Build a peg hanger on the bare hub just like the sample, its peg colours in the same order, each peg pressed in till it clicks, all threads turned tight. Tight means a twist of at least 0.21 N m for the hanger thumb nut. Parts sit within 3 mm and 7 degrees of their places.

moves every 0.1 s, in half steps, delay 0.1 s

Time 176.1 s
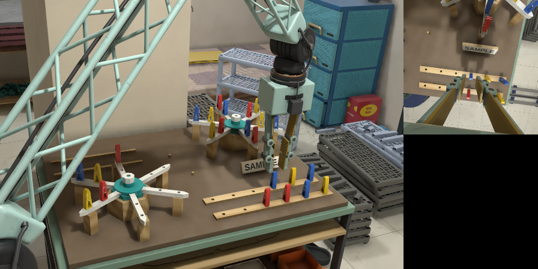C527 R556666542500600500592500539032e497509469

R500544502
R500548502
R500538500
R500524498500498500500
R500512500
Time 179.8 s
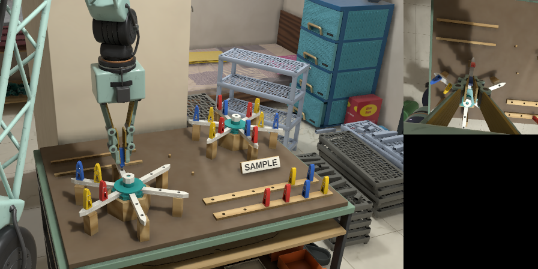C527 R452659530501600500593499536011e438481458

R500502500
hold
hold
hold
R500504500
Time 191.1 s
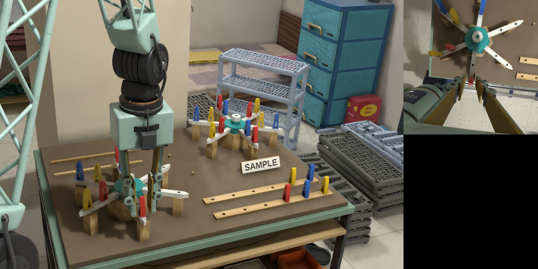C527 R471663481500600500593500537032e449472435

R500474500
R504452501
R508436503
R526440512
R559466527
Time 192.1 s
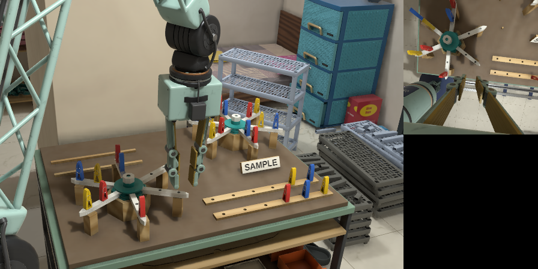C527 R497650494498600500593502537032e457472432

R613520552501498494500
R613520552
R611520552
R611520552
R613520552
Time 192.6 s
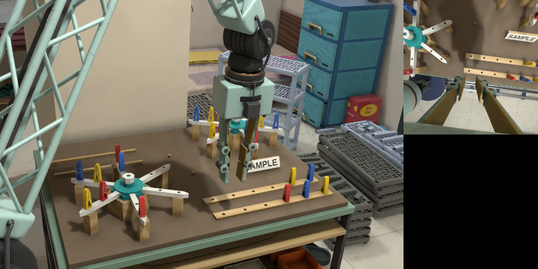C527 R527655508498600499592503538032e476483445

R614520550
R611520552
R613520552
R613520552503498494500
R608520549
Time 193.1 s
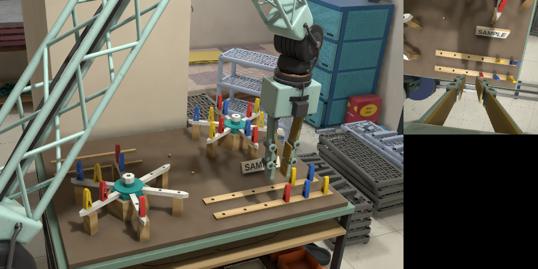C527 R560660524498600499592502539032e498502458

R594522545
R574522534
R547522521
R526518512
R509514505
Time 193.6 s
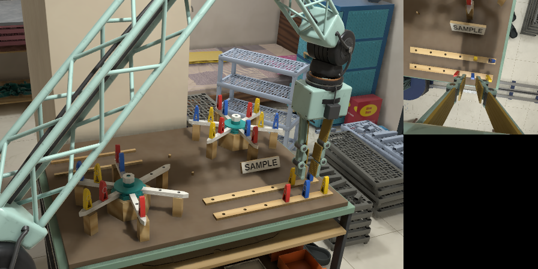C527 R577665532499600499592502539032e509513464

R504510501
hold
R500502500
hold
hold
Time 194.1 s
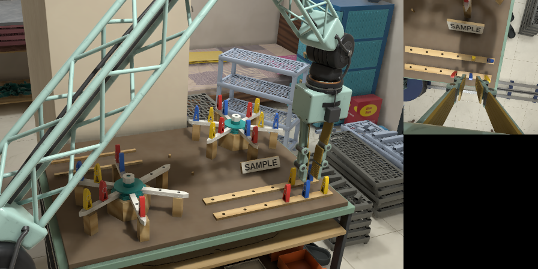C527 R578666532500600500592500539032e509513464

R500516500
R500530500
R500544500
R498546500
R500538500
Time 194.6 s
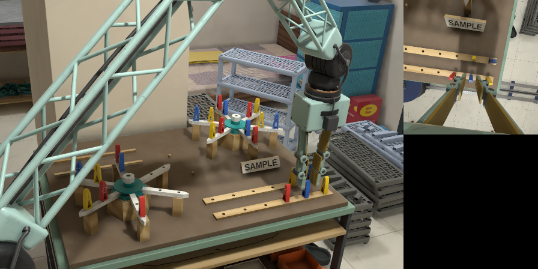C527 R577673532500600500592500539032e510516466

R500524500
R500514500
R500508500500500500468
R500504500
hold
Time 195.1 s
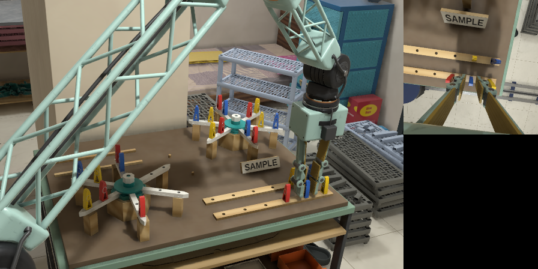C527 R577678532500600500592500539032e512519468

hold
hold
hold
R500498500
R500496500
R500490500
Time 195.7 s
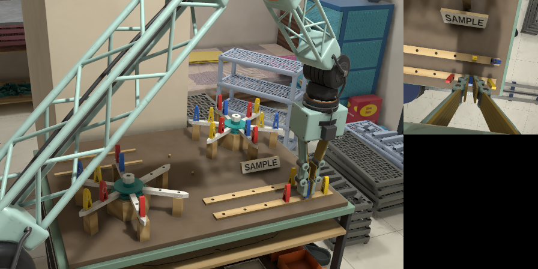C527 R577678532500600500592500539011e512519468

R500478500
R498462500
R492440497
R483426493
R450434482
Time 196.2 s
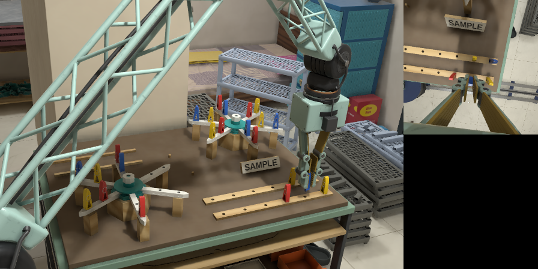C527 R577670532500600500592500539011e509514465

R415460471
R394478463
R387486460
R385492460
R383494460
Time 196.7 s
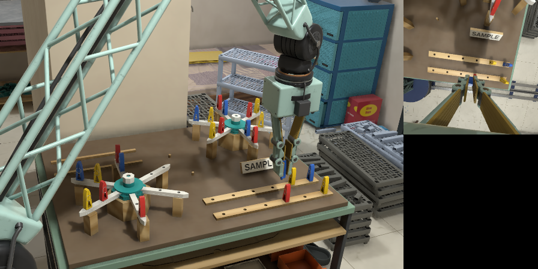C527 R552659523502600501592497539011e489495455

R383496460
R383496460
R385494460497502506500
R383494460
R383496460
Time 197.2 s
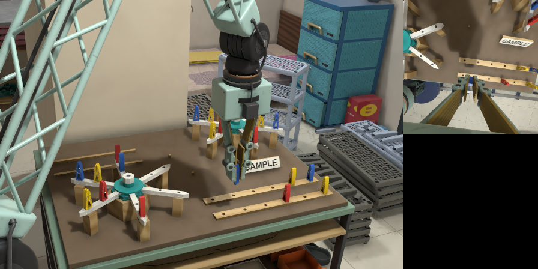C527 R523657513502600501592498538011e474485449

R383496458
R385496460
R385496460
R385496460
R385496460499502506500
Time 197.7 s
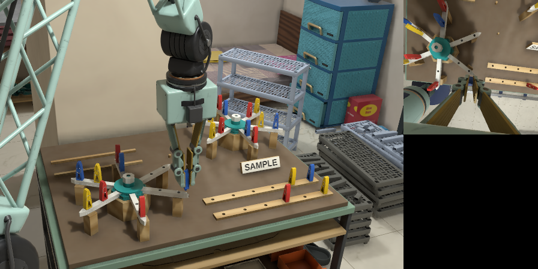C527 R489656500502600501592498538011e453474439

R396498464
R415500471
R446512482
R475522492
R494522499
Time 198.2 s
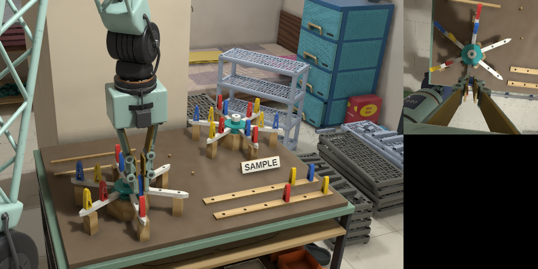C527 R467656493502600501593497537011e444471434

R498512500
hold
hold
hold
R500504500
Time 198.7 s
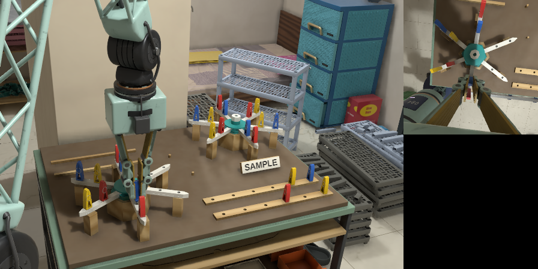C527 R466659492500600500593500537011e445472437

R500508500
R500510500
R500510500
R500510500
R500510500
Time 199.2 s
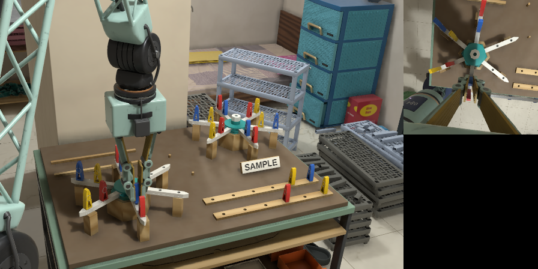C527 R466661492500600500593500537011e446473439

R500510500
R500510500
R500500500
hold
hold
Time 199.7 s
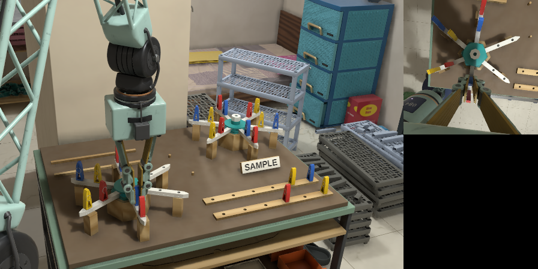C527 R466663492500600500593500537011e447474441

hold
hold
hold
R500500500500500500521
hold
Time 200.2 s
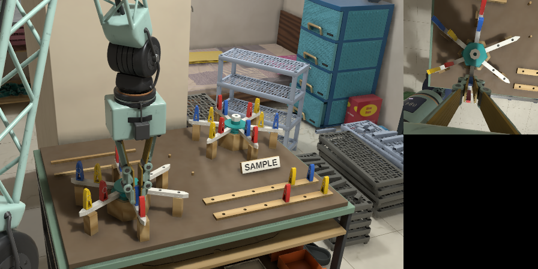C527 R466663492500600500593500537011e447474441

hold
hold
hold
R500486500
R500468500
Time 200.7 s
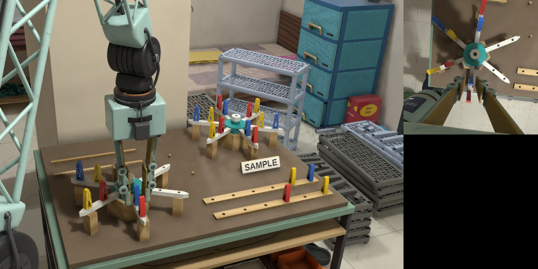C527 R466663492500600500593500537032e447474441

R504446501
R512432504
R536444518
R567474537
R593504551
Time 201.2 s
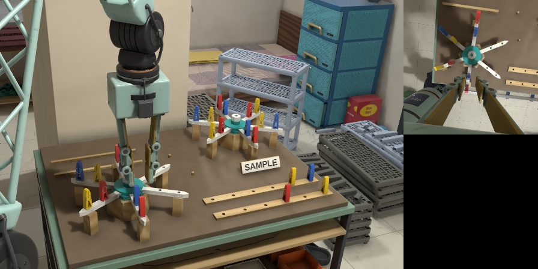C527 R472648495500600501593499537032e445470430

R605512555
R609516557
R610520558501498496500
R610520558
R611520556
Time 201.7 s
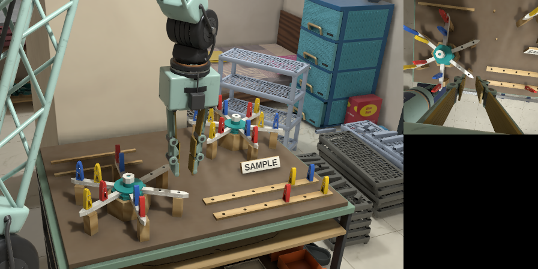C527 R497651509498600500593502538032e460477442

R610518558
R610520558
R610520558
R610520558
R610520558
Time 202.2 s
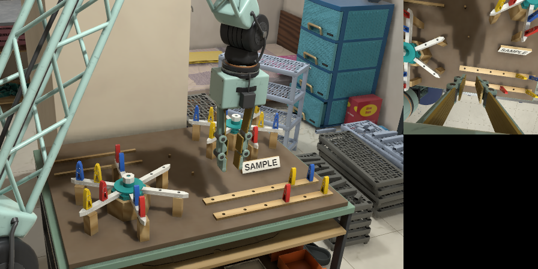C527 R529656526498600499592502538032e481493458

R609520557
R610520558
R610520558503498496500
R601520552
R590522546
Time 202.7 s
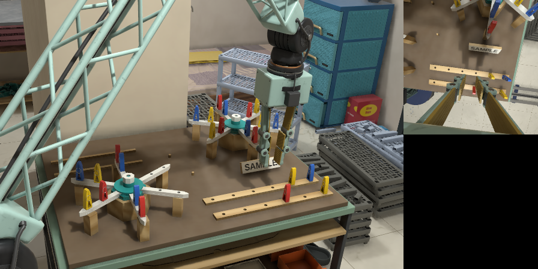C527 R558660541497600499592503539032e499510469

R564520534
R539522520
R521518509
R510514504503500494500
R502508500
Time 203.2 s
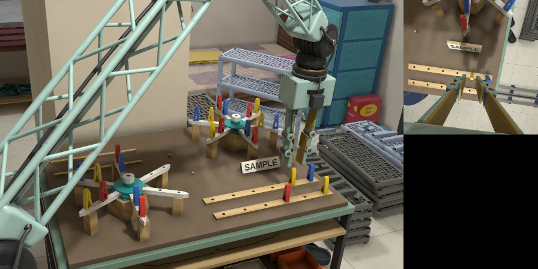C527 R570665548498600499592502539032e505518473

hold
hold
R500516502
R500532502
R500546500
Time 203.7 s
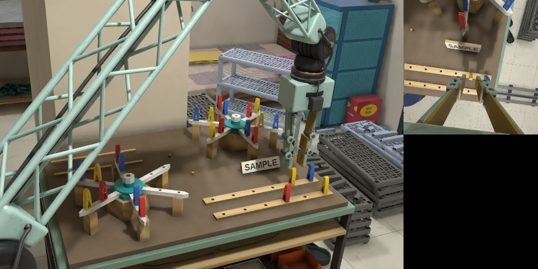C527 R571668548500600500592500539032e506519474

R500546500
R500538500
R500526500
R500512500
R500506500500500500468
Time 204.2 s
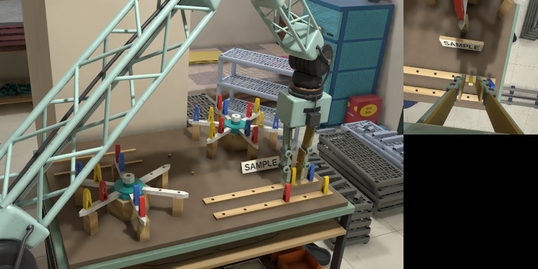C527 R571678548500600500592500539032e508523476

hold
R500502500
hold
hold
R500500500
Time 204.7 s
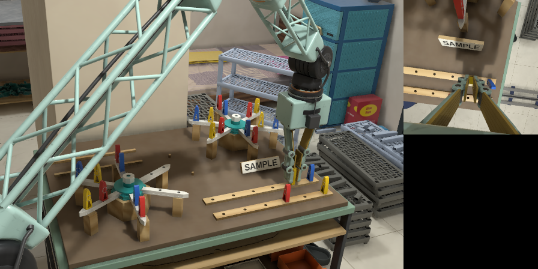C527 R571678548500600500592500539011e508524477

hold
R500496500
R500490500
R496480499
R488474498500504500500
R464470496500512500500
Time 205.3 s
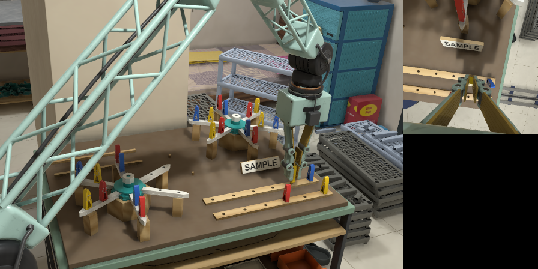C527 R570675548500600500592500539011e507522476

R436470494500522500500
R410472490498530500500
R395476488498534502500
R387480487498536502500
R385478486497538504500
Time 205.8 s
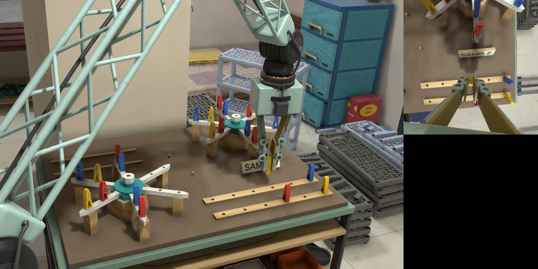C527 R549668545502600501599498514011e495510472

R384478488499538504500
R387478487499538506500
R387480487497538506500
R387480487497538506500
R386480488497538504500
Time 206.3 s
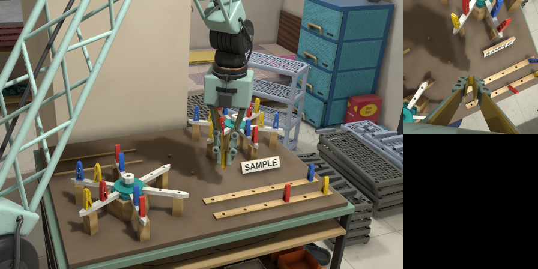C527 R518662542502600501597498478011e476497468

R387478487499538504500
R386478488499536506500
R393478487499536506500
R408486490497530506500
R429494491497524504500
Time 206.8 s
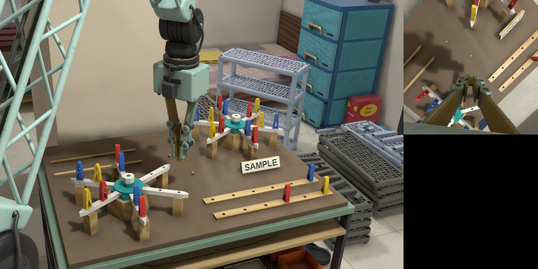C527 R488657538502600501584499445011e457487462

R456508497499516506500
R478516499
R494518501499502504500
R500510502
hold
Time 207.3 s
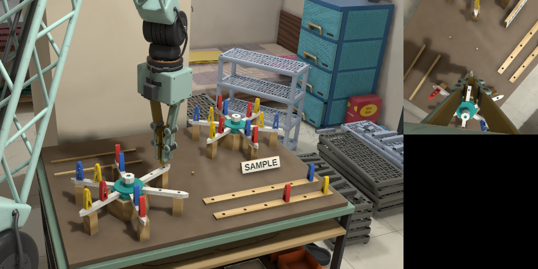C527 R479659537500600500578500438011e453486463

hold
R500500500
hold
R500502500
R500504500
R500508500
R500510498
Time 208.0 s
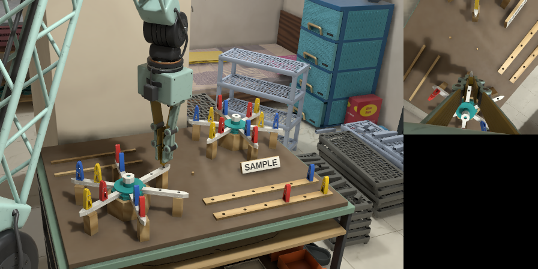C527 R479660537500600500578500438011e453487463

R500512500
R500510500
R500512500
R500510500
R500510500
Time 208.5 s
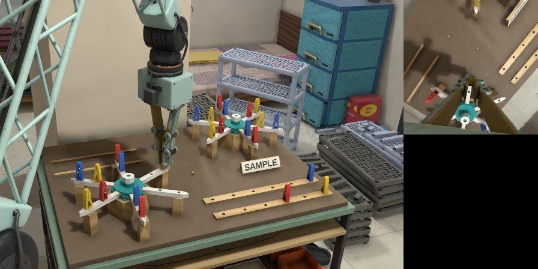C527 R479663537500600500578500438011e454488465

hold
hold
R500500500
hold
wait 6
R500500500500500500521
